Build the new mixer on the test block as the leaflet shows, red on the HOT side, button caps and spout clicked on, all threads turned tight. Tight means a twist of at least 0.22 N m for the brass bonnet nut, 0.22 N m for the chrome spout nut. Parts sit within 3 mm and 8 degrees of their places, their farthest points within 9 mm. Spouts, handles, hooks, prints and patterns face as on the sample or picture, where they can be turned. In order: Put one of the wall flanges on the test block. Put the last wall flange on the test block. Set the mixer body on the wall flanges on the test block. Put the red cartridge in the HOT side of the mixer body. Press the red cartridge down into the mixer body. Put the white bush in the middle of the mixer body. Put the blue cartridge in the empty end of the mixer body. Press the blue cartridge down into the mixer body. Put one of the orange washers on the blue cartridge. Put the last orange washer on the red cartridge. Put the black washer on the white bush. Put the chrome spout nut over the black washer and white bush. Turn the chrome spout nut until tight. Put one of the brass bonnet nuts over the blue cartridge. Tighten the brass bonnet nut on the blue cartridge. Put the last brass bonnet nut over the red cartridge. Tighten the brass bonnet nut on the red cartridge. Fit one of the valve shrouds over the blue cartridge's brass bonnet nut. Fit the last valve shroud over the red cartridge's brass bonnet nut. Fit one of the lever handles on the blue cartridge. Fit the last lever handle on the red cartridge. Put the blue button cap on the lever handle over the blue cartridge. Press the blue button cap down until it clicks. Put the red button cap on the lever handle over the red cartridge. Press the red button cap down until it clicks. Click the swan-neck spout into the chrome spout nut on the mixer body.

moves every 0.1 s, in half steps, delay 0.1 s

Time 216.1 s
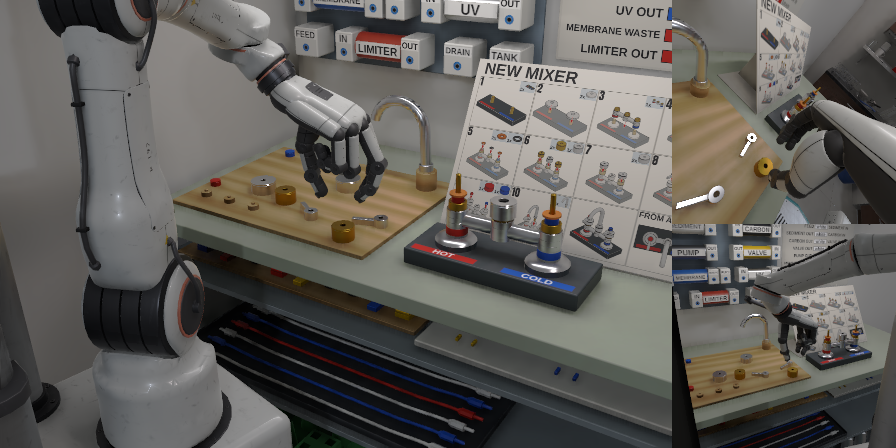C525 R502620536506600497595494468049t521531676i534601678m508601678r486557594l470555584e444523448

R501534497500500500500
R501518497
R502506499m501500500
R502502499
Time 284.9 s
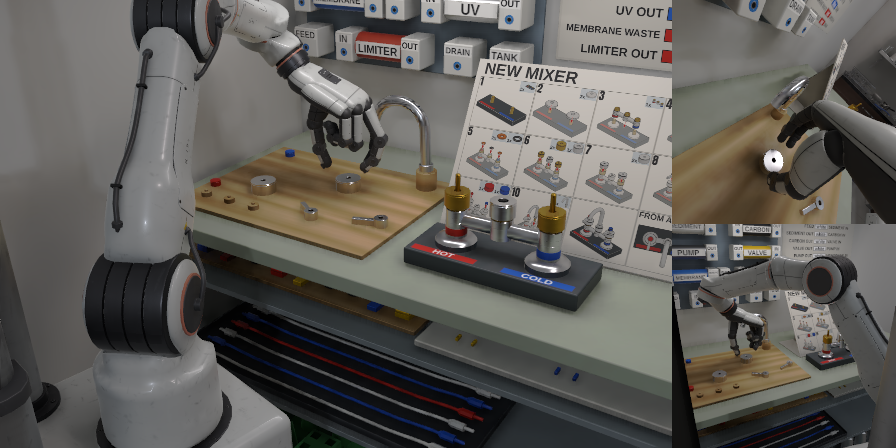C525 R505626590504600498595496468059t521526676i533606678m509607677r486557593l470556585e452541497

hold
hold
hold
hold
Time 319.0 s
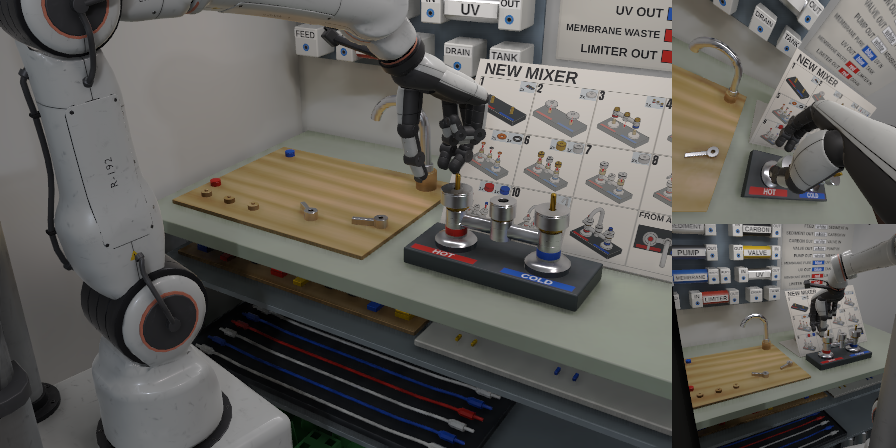C525 R535605529502600498579500561033t521540676i534594678m509595677r486557593l470555584e436523437

R439504562503484501500t501509498i499495499m499496499r500500497l500501497
R447514551504486503500t500499500i500501500m500500501r500500501l500500501
R458536541504488503500m500501501l501500501
R469560531504492503500
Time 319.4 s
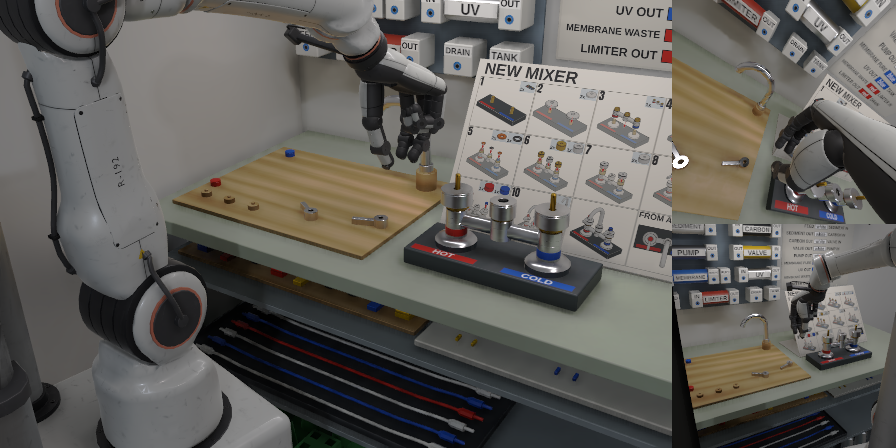C525 R522607542502600499572499570027t522544675i533592677m509593678r486557592l470556584e438523437

R480574519503494501500
R488574508
R496562502
R500548500
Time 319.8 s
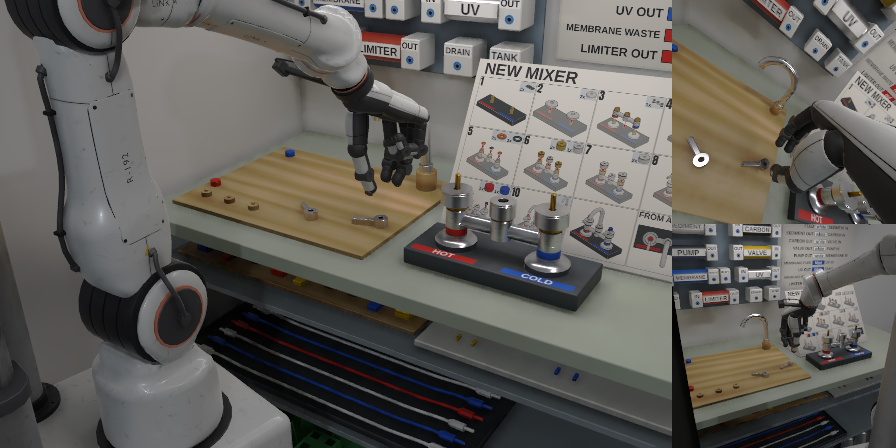C525 R518622546501600499569499573034t521540676i534594678m509595678r486557594l470556584e441523441

R499530498
R499518498
R501506497
R501504497
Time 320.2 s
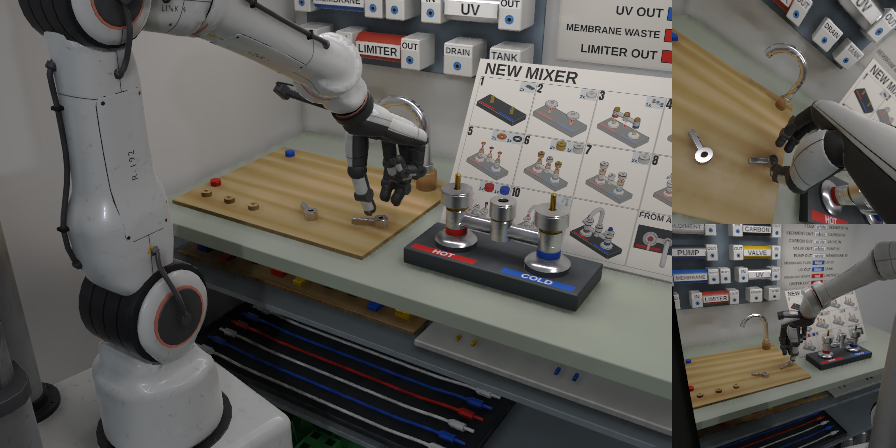C525 R518628546501600500569499572034t521539676i534594678m509595678r486557594l470556584e442523442

hold
hold
hold
R499506498
R499516498501500502500
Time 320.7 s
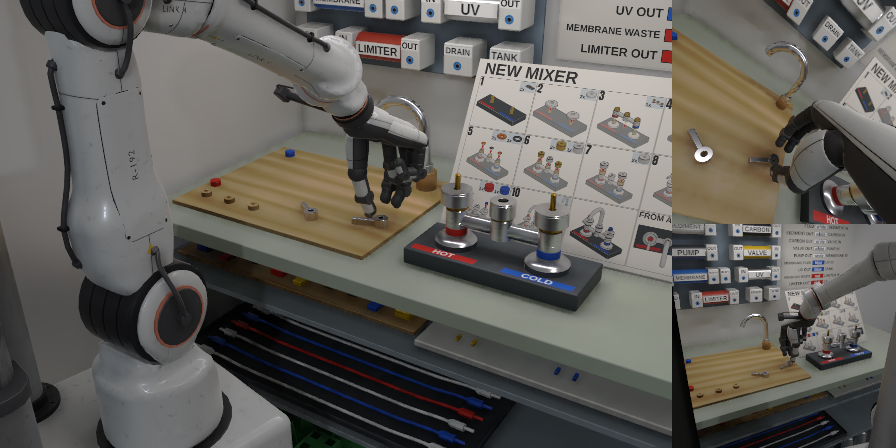C525 R518629546501600500569499572034t521539676i534594678m509595678r486557594l470556584e442523443

R499526498
R502528499
R501522497
R501512497
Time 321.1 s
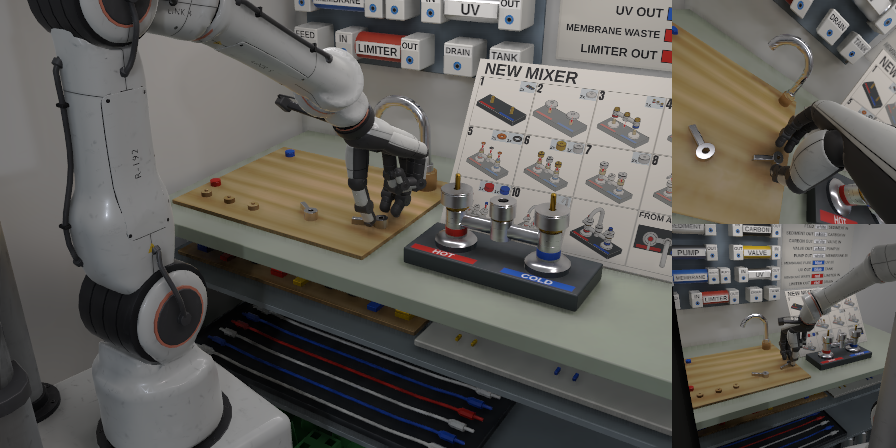C525 R518634546500600500569499573034t521539676i534594678m509595678r486557594l470556584e444523445

R499504498
R499502498
hold
hold
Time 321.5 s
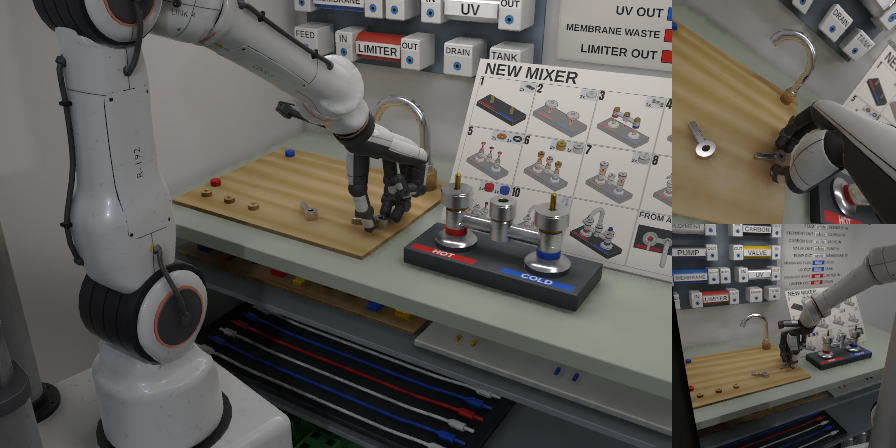C525 R518636546500600501569499572034t521540676i534594678m509595678r486557594l470556584e444523445

Rt500502500i500498500m500497500
Rt500504500i500496500m500495500
Ri500496500m500495500
Rt500504500i500496500m500495500
Rt500503500i500496500m500495500
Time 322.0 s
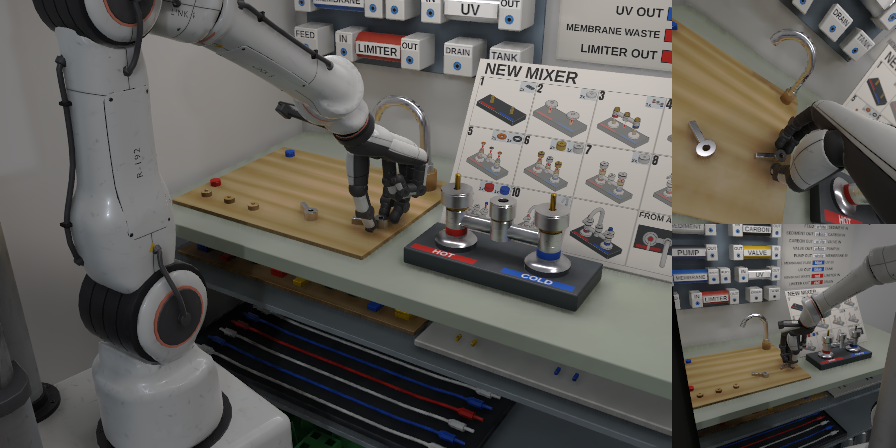C525 R518636546500600501569499572026t521543676i534590678m509590678r486557594l470556584e444523445

Rt500503500i500496500m500495500
Rt500503500i500495500m500495500
Rt500504500i500495500m500495500
Rt500501500i500495500m500494500
